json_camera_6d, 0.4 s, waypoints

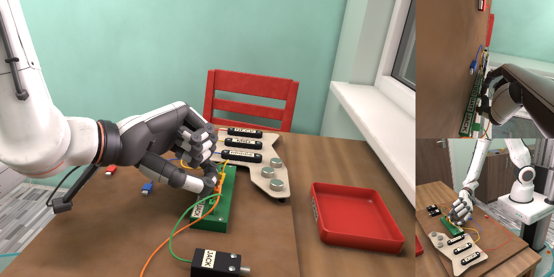R 22 68 576, 87 47 12, 17 -53 83, 0, tips 23 55 152, 34 79 160, 9 64 89, -14 61 80, -32 60 72. Base. Camera 1106, 6 -92 -40
{"arm": {"position": [0.022, 0.068, 0.576], "rotation": [-0.458, 0.706, 0.539, 0.171, -0.526, 0.833], "gripper": 0.000, "thumb": [0.023, 0.055, 0.152], "index": [0.034, 0.079, 0.160], "middle": [0.009, 0.064, 0.089], "ring": [-0.014, 0.061, 0.080], "little": [-0.032, 0.060, 0.072]}, "base": [0.000, 0.000, 0.000]}

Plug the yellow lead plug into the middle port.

{"arm": {"position": [0.019, 0.069, 0.577], "rotation": [-0.456, 0.709, 0.538, 0.170, -0.524, 0.835], "gripper": 0.000, "thumb": [0.025, 0.060, 0.152], "index": [0.028, 0.068, 0.152], "middle": [0.009, 0.065, 0.088], "ring": [-0.015, 0.061, 0.080], "little": [-0.030, 0.059, 0.073]}, "base": [-0.001, 0.000, 0.000]}
